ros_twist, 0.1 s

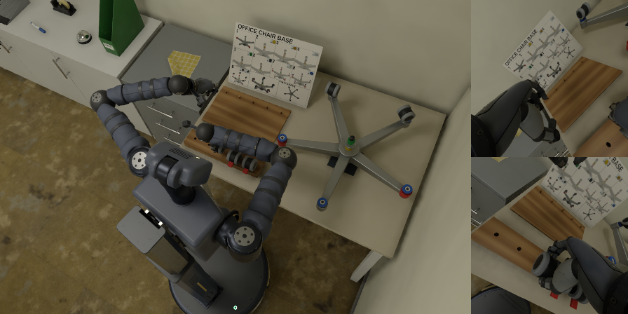R 358 190 877, -20 -4 -98, 96 19 -20, 46, tips 15 18 124, 25 78 125, 6 79 126, -10 40 59, -21 40 53. L 461 309 992, 0 0 -100, -100 4 0, 28, tips 16 -17 107, 16 -77 107, 6 -43 74, -10 -40 66, -21 -39 60. Base. Camera -111 -508 2300, 29 37 -88, 65 -76 -11

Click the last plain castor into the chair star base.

right_twist: {linear: {x: 0.006, y: -0.048, z: 0.204}, angular: {x: 0.00, y: 0.00, z: 0.00}}
right_gripper: {position: 0.031}
right_thumb: {thumb_x: 0.000, thumb_y: 0.000, thumb_z: 0.000}
right_index: {index_x: 0.000, index_y: 0.000, index_z: 0.000}
right_middle: {middle_x: 0.000, middle_y: 0.000, middle_z: 0.000}
right_ring: {ring_x: 0.000, ring_y: 0.000, ring_z: 0.000}
right_little: {little_x: -0.003, little_y: 0.012, little_z: -0.018}
left_twist: {linear: {x: 0.000, y: 0.000, z: 0.000}, angular: {x: 0.00, y: 0.00, z: 0.00}}
left_gripper: {position: 0.028}
left_thumb: {thumb_x: 0.000, thumb_y: 0.000, thumb_z: 0.000}
left_index: {index_x: 0.000, index_y: 0.000, index_z: 0.000}
left_middle: {middle_x: 0.000, middle_y: 0.000, middle_z: 0.000}
left_ring: {ring_x: 0.000, ring_y: 0.000, ring_z: 0.000}
left_little: {little_x: 0.000, little_y: 0.000, little_z: 0.000}
cmd_vel: {linear: {x: 0.000, y: 0.000}, angular: {z: 0.00}}
